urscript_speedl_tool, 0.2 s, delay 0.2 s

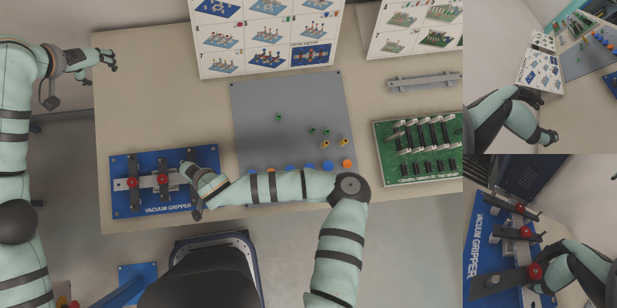R -116 982 108, 0 100 0, -73 0 68, 25, tips 7 19 104, 20 57 105, 5 56 104. L -300 746 311, 0 100 0, -79 0 -62, 50, tips 13 -8 105, 20 -71 106, 5 -71 106. Base. Camera 1042, 0 99 17, 100 0 0

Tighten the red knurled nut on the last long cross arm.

speedl(in_tool([-0.003, -0.003, 0.003, 0.01, 0.01, -1.03]), a=5) # right
rq_move(159) # right
set_thumb([0.005, -0.003, 0.000]) # right
set_index([0.000, 0.000, 0.000]) # right
set_middle([0.000, 0.005, 0.000]) # right
speedl(in_tool([0.000, 0.000, 0.000, 0.00, 0.00, 0.00]), a=5) # left
rq_move(97) # left
set_thumb([0.000, 0.000, 0.000]) # left
set_index([0.000, 0.000, 0.000]) # left
set_middle([0.000, 0.000, 0.000]) # left
set_base([0.000, 0.000, 0.00])
